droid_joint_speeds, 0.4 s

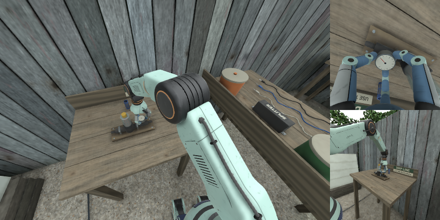R joints -30 44 72 -4 57 -67, 517 305 95, 0 0 -100, -16 99 1, 42, tips 0 -29 146, 27 13 147, -24 15 146. Torso joints 273. Base. Camera 50 202 700, 65 -7 -76, -10 -99 0

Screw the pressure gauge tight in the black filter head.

[0.00, -0.01, 0.02, 0.00, -0.01, 0.33, 0.81, 0.000, 0.000, 0.000, -0.002, 0.013, -0.001, -0.002, -0.008, -0.002, 0.000, 0.000, 0.000, 0.000]
